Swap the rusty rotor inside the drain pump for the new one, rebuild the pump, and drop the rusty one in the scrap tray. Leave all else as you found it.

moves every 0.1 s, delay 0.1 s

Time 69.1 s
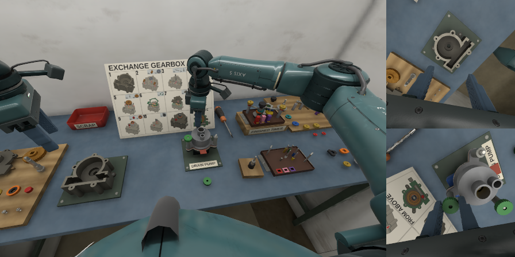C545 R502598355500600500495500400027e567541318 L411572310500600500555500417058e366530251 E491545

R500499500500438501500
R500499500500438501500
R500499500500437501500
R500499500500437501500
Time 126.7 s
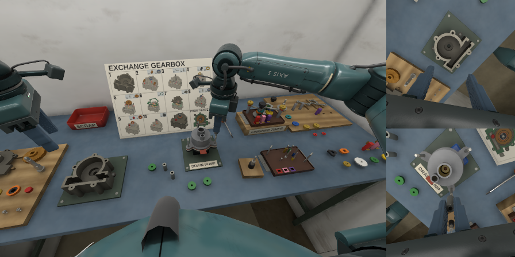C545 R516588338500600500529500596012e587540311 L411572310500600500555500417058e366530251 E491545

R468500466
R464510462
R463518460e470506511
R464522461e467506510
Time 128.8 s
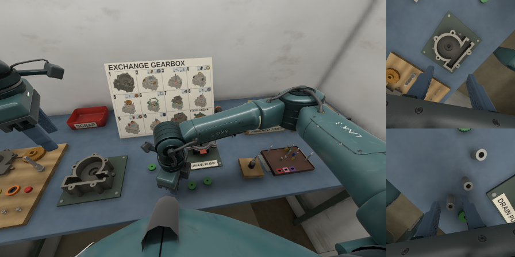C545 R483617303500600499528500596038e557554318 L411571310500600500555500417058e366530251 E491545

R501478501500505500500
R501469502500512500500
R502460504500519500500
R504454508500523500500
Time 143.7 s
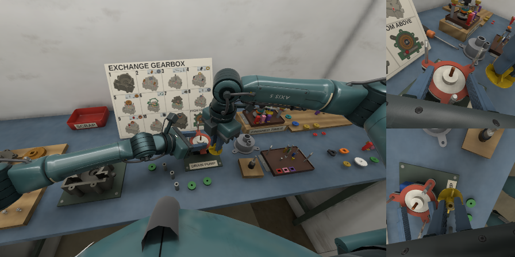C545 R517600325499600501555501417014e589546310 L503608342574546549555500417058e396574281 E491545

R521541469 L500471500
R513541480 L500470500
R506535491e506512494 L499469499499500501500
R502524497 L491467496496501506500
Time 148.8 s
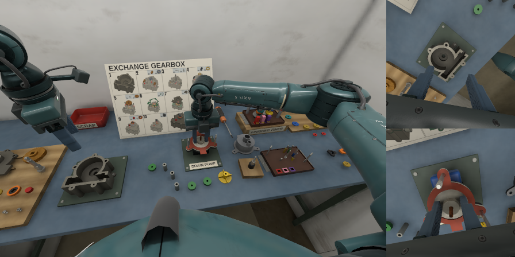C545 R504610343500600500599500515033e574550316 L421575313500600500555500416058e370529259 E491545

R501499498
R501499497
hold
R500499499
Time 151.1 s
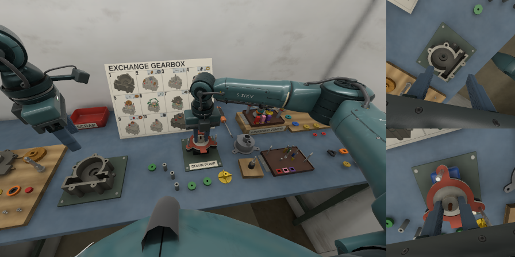C545 R504607342500600500599500515027e575549316 L421576313500600500555500416058e370529259 E491545

R500478500
R500479500
R500481500
R500483500
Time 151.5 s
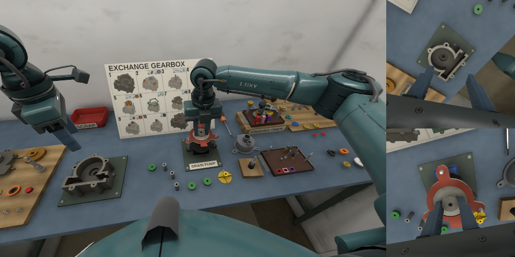C545 R504598342500600500599500515027e575545316 L421576313500600500555500416058e370529259 E491545

R500490500
hold
hold
hold
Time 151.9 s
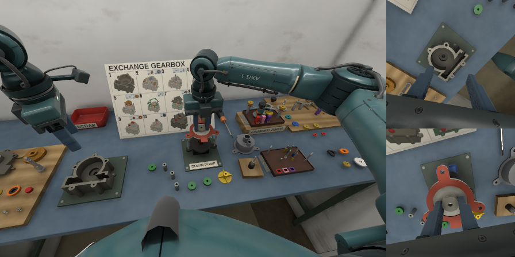C545 R504593342500600500599500515027e575543316 L421576313500600500555500416058e370529259 E491545

R498493500
R494487500
R486487501
R478493501
R473497502
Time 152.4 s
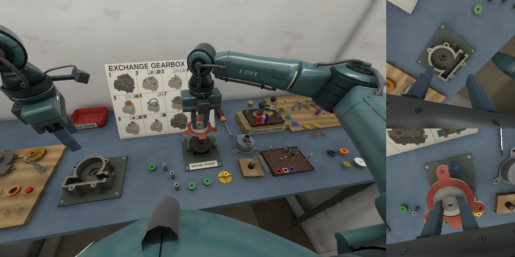C545 R501590342500600500599500515027e572541317 L421575313500600500555500416058e370529259 E491545

R472499502
R472500502500500501500
R472500501
R472500501
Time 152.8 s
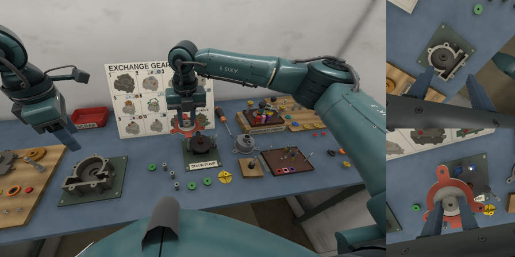C545 R490589343500600500599500515027e561540319 L421576313500600500555500416058e370529259 E491545

R473500502
R473503502
R474507502
R477513501
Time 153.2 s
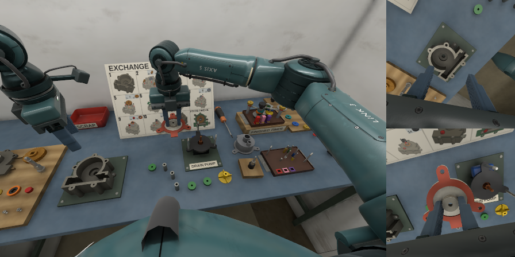C545 R479589344500600500599500515027e550540319 L421576313500600500555500416058e370529259 E491545

R481518501
R486523501
R489525501
R492526501
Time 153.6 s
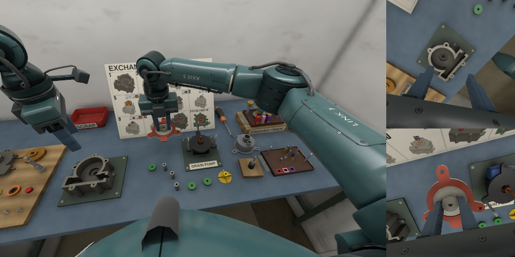C545 R470597344500600500599500515027e541544319 L421576313500600500555500416058e370529259 E491545

R493526500
R496527500
R497527500
R498527500
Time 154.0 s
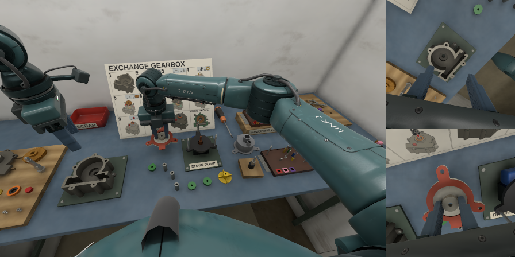C545 R467608344500600500599500515027e538549318 L421576313500600500555500416058e370529259 E491545

R499527500
R499523500
R500518500
R499513500
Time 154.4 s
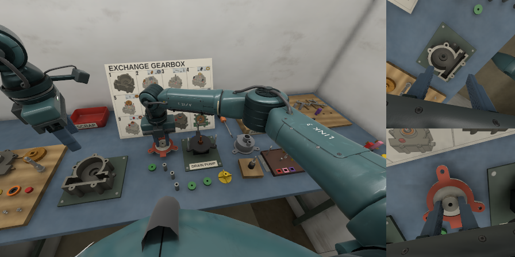C545 R467619344500600500599500515027e537555316 L421576313500600500555500416058e370529259 E491545

R500510500
hold
hold
R500501500500500500510 L500500500500500500462
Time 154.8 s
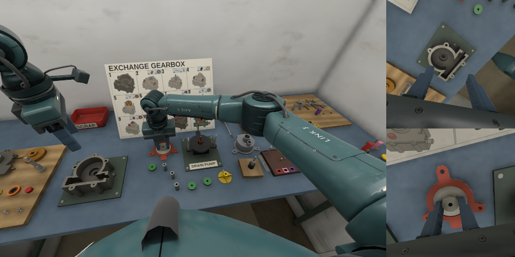C545 R467623344500600500599500515027e536557316 L421576313500600500555500416058e370529259 E491545

R500501500500500500504
R500500500
hold
hold
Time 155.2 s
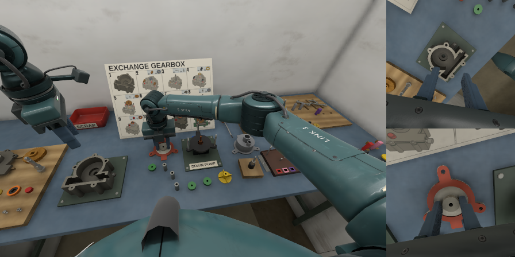C545 R467623344500600500599500515031e536557316 L421576313500600500555500416035e370529259 E491545

hold
R500498500
R500494500
R500487500
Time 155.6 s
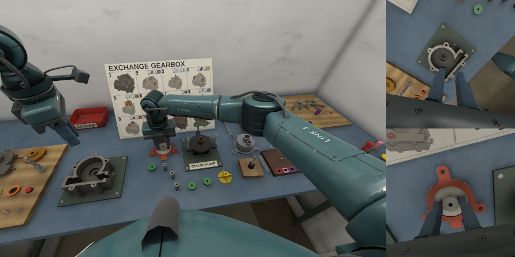C545 R467623344500600500599500515031e536557316 L421575313500600500555500416020e370529259 E491545

R501477500
R504469500
R511461498
R519455497
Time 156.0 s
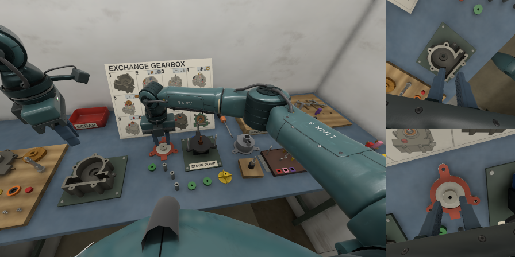C545 R467614344500600500599500515031e538552317 L421575313500600500555500416020e370529259 E491545

R527454496
R533458495 L502499501
R538463494 L511495504
R541467494 L524492508
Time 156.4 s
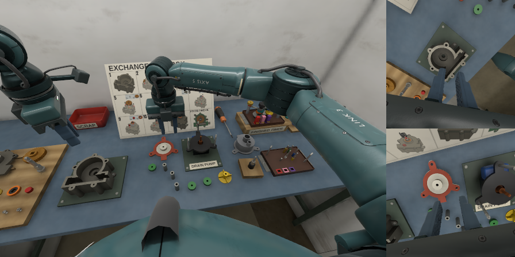C545 R478596343500600500599500515031e550543319 L421575313500600500555500416020e370529259 E491545

R545472494 L539495514
R546474493 L549501518
R548477493e545488490 L554505519
R548478493e545489487 L554507519
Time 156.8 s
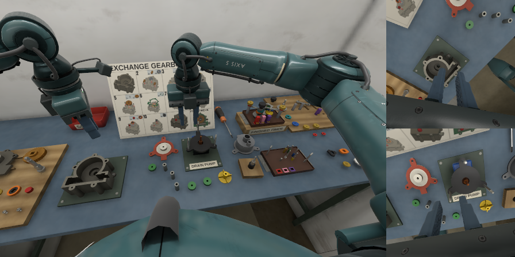C545 R496583340500600501599500515031e568538318 L435574318500600500555500416020e378526271 E491545

R549480492e542491485 L554509518500500499500
R549482492 L553511518
R551483492 L553512519e545499532
R551484493 L553513519
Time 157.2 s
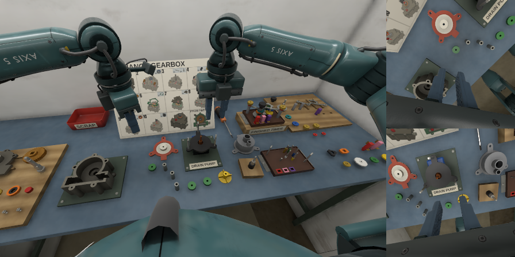C545 R516575336500600501599500515031e586534311 L458577326500600500555500416020e394525287 E491545

R551486493 L553514519
R551487492 L552517518
R551489492 L551519518
R549492492 L549523518
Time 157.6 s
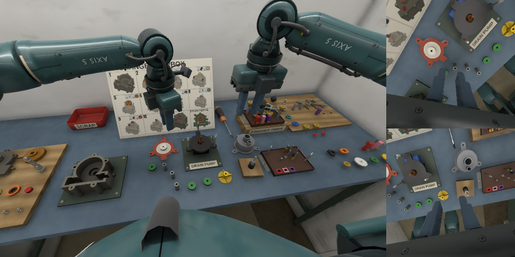C545 R537568333500600500599500515031e603533300 L480583334500600500555500416020e414527298 E491545

R539500494 L546529517
R527506496 L541535515500500499500
R513506498 L528540511
L515542506
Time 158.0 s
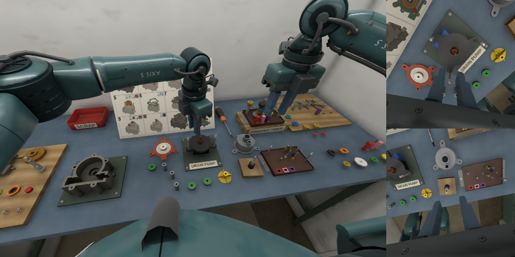C545 R554568330500600500599500515031e613535289 L499595340500600500555500416020e434534303 E491545

L505536503
L501526501
L500514501
hold
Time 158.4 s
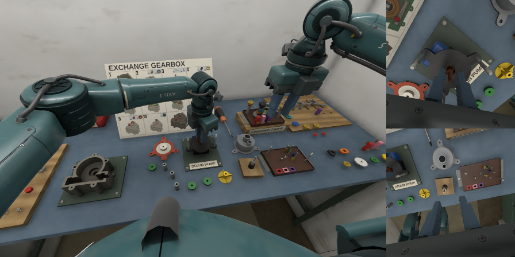C545 R555568330500600500599500515031e614535288 L504609342500600500555500416020e440542303 E491545

hold
hold
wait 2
L500499499
hold
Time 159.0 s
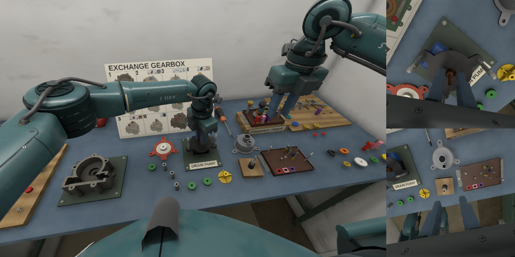C545 R555568330500600500599500515031e614535289 L503610342500600500555500416020e440543303 E491545

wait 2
L499498501
L499497501
L499498501
hold
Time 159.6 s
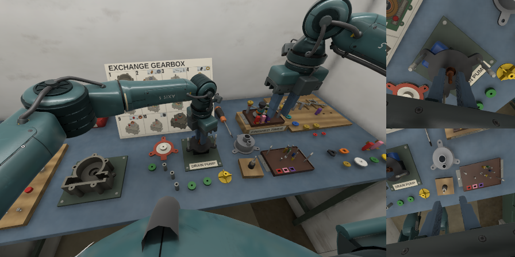C545 R555568330500600500599500515031e614535289 L503610342500600500555500416020e440542303 E491545

hold
L500500500500500500480
hold
hold
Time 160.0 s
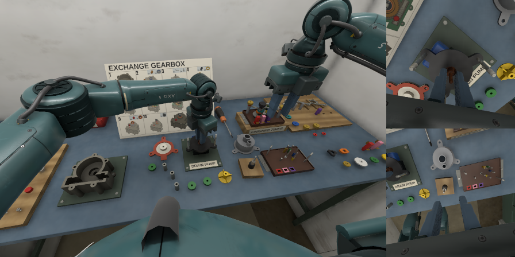C545 R555568330500600500599500515031e614535289 L503610342500600500555500416011e440542303 E491545

hold
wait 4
L500493500
L500486500
L500479500
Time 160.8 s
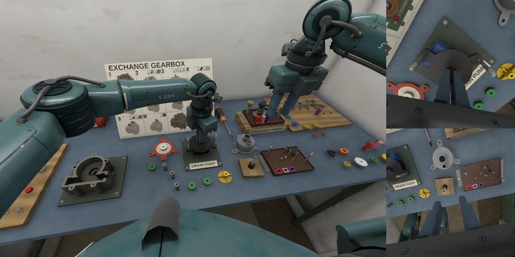C545 R555568330500600500599500515031e614535288 L503609342500600500555500416004e440542303 E491545

L499477500
L499475500
L499473499
L494469497
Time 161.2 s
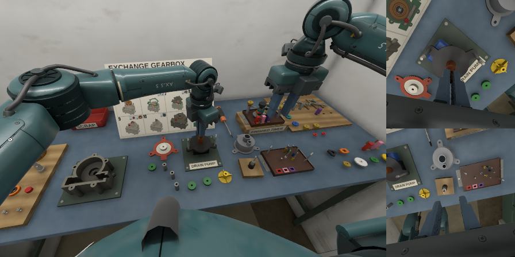C545 R555568330500600500599500515031e614535289 L503599342501600500555500416004e439537303 E491545

L485465495
R500500500 L473465491
L462469487
L455474484
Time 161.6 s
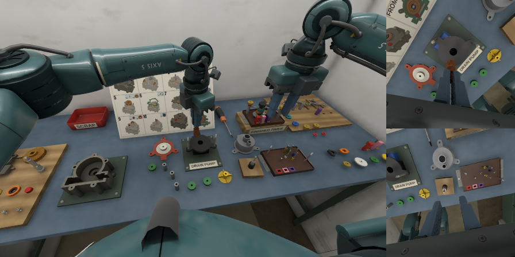C545 R555568330500600500599500515031e614535288 L497586340501600500555500416004e432530302 E491545

L452478483500500501500
L451483483
L450485483e455491480
L450487482e455492476
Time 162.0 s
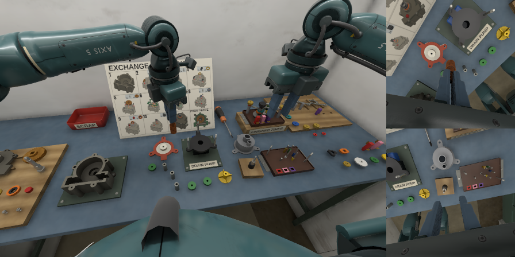C545 R555568330500600500599500515031e614535288 L478576333500600501555501416004e412525297 E491545

L449488482
R500500500 L449490482
L449491483
L449492482
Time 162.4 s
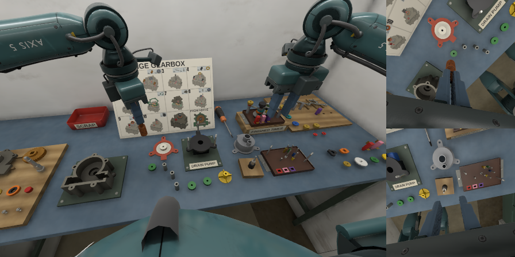C545 R555568330500600500599500515031e614535288 L457571326500600500555500416004e393523286 E491545

L449492482
L449492482
L449493482e471503461
L449494482500500501500
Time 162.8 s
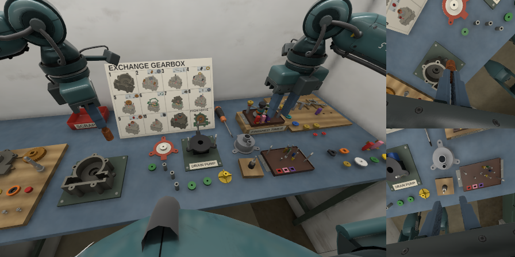C545 R555568330500600500599500515031e614535288 L436568319501600500555500416004e378525271 E491545

L449495482
L449497482
L451499483
L461504486
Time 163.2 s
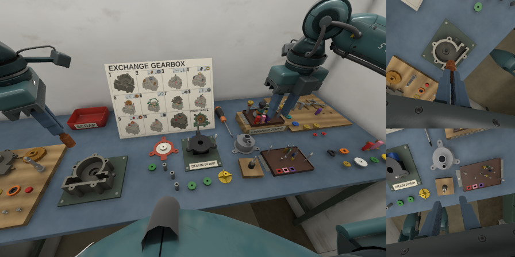C545 R555568330500600500599500515031e614535288 L414566311500600500555500416004e368528254 E491545

L472508490
L486506495
hold
L500500501
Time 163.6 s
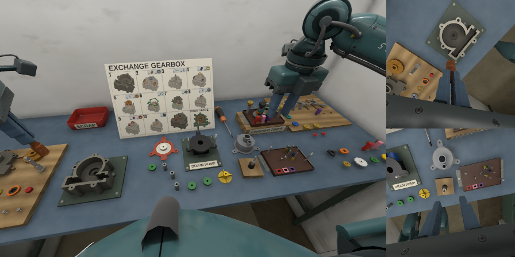C545 R555568330500600500599500515031e614535288 L402568307500600500555500416004e364532244 E491545

hold
hold
hold
R495501492500499500489
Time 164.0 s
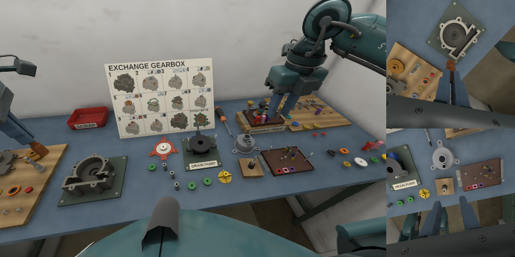C545 R555568330500600500599500515031e614535288 L402568307500600500555500416004e364532244 E491545

R489505484
R485519478500500500500
R486534478
R491541485e503510496
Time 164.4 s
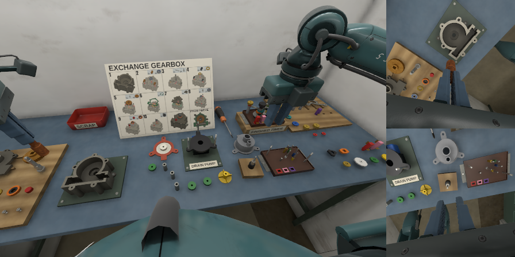C545 R550574324500600500599500515020e614536288 L402568307500600500555500416004e364532244 E491545

R496540493e504510496
R499536499e502509497
R500533500
R500529500
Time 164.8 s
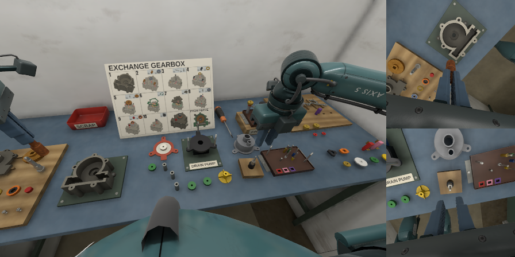C545 R549590321500600500599500515020e615540287 L402568307500600500555500416004e364531244 E491545

R500524500
R500514500
R500505500
hold
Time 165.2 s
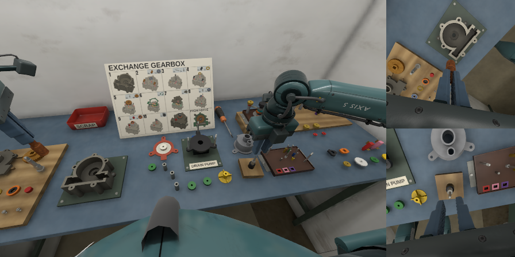C545 R549598321500600500599500515020e616543286 L402568307500600500555500416004e364532244 E491545

hold
R500508500
R499516500
R499521500
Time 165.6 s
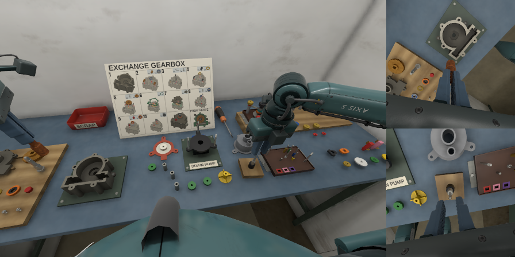C545 R549600321500600500599500515020e616544286 L402568307500600500555500416004e364532244 E491545

R499521500
R500519500
R500516500
R501509500
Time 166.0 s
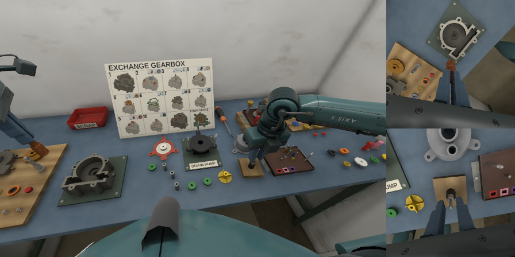C545 R548608321500600500599500515020e615547287 L402568307500600500555500416004e364532244 E491545

hold
hold
hold
R500500500500500500480
hold
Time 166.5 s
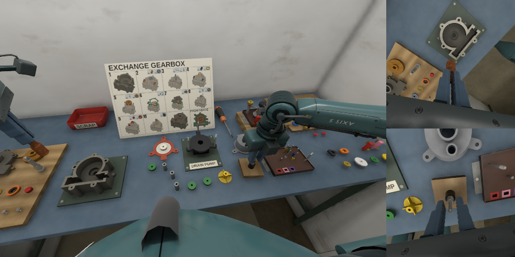C545 R548610321500600500599500515020e615547287 L402568307500600500555500416004e364532244 E491545

hold
hold
hold
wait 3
R500491500
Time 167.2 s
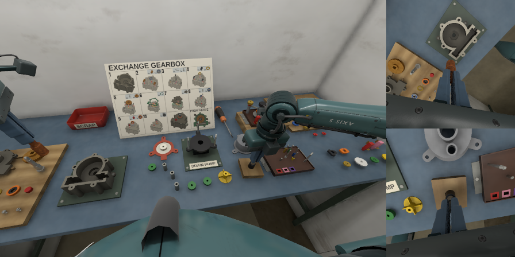C545 R548610321500600500599500515005e615547287 L402568307500600500555500416004e364532244 E491545

R500482500
R500475500
R500472500
R499468501
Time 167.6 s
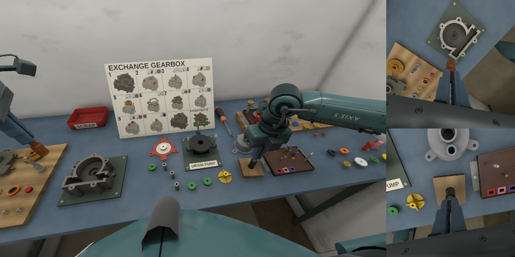C545 R548604321500600500599500515005e616546286 L402568307500600500555500416004e364532244 E491545

R499467501
R500466500e500487502
R498466501e498487503
R488470506e490487513
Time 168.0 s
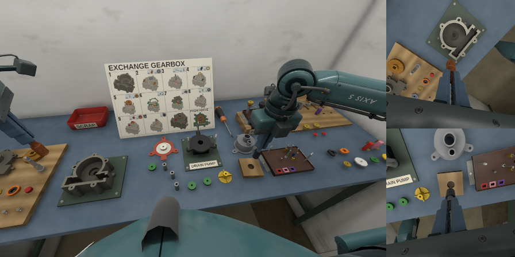C545 R548590321500600500599500515005e615542287 L402568307500600500555500416004e364532244 E491545

R476477511e479492525
R464487517e470494533
R457495520
R455500522
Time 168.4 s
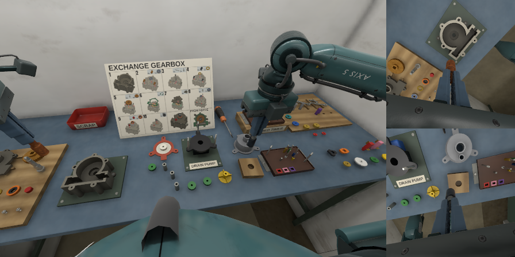C545 R539580325500600500599500515005e608538296 L402568307500600500555500416004e364532244 E491545

R454501522
R454501522
R454501521
R456508520
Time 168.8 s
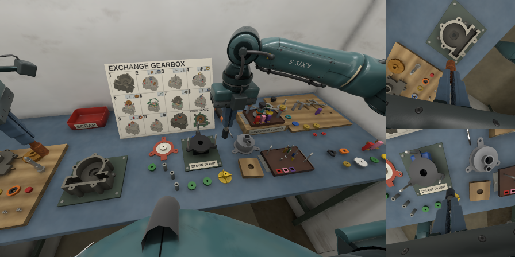C545 R520580334500600500599500515005e590537309 L402568307500600500555500416004e364532244 E491545

R461517519
R474528513
R488533506
R497531502
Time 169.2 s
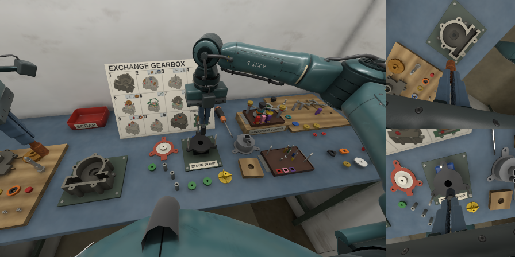C545 R505587342500600500599500515005e575540316 L402568307500600500555500416004e364532244 E491545

R500525500
R500514500
R500505500
hold
